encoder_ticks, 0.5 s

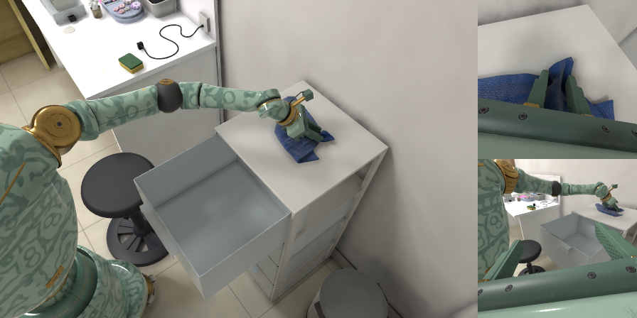R joints 60 34 -35 102 -74 87 -96, 448 -52 1057, -34 94 -8, 91 35 22, 110. L joints 62 66 -42 60 -136 49 6, 643 678 898, 69 34 -64, 43 -90 -1, 28. Torso joints 234. Camera 716 -85 1738, -24 55 -80, 91 41 0
2725,2432,1652,3211,1206,3040,961,110,2759,2795,1573,2728,495,2610,2112,28,234

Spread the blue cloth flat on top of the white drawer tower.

2726,2431,1651,3211,1206,3040,962,110,2755,2801,1570,2736,497,2617,2114,8,234
